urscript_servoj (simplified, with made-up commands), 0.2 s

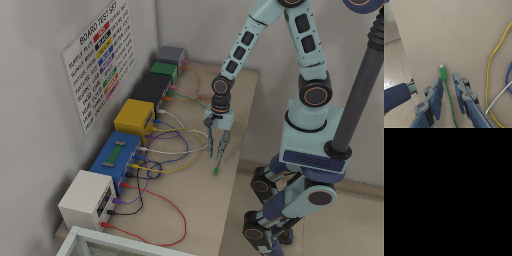R joints -5 18 14 139 24 21 -93, 329 162 86, 1 23 -97, 100 -3 0, 21. Torso joints 358. Base. Camera 165 1074 1074, 19 -70 -68, -96 -27 0
servoj([-0.0904, 0.3152, 0.2419, 2.4234, 0.4255, 0.3605, -1.6203])
rq_move(216)
set_torso([0.358])
set_base([0.000, 0.000, 0.0000])

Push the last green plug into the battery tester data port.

servoj([-0.1068, 0.3229, 0.2748, 2.4357, 0.4354, 0.3397, -1.6281])
set_base([0.000, 0.000, -0.0001])
